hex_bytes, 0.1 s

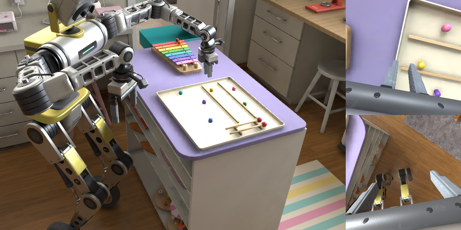R -146 702 1021, 0 100 0, -40 0 -92, 110. L 189 865 1587, 9 99 5, 41 1 -91, 23. Base. Camera 1719, 1 58 82, 100 -2 0

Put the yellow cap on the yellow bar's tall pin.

8008008008008008000007E08DA8437FF7F87FECB0800800800
